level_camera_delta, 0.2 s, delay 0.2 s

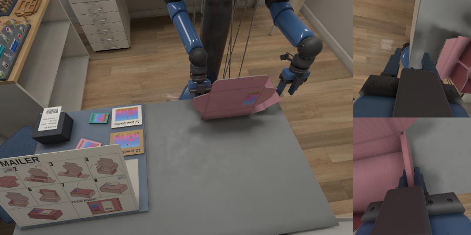R 93 737 493, 6 83 -56, -99 0 -11, 13. L 481 693 533, 2 99 -14, -99 0 -11, 50. Base. Camera 761, -2 86 50, 100 2 0

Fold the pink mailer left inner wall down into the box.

R499502499498499500496 L450456497475500496500
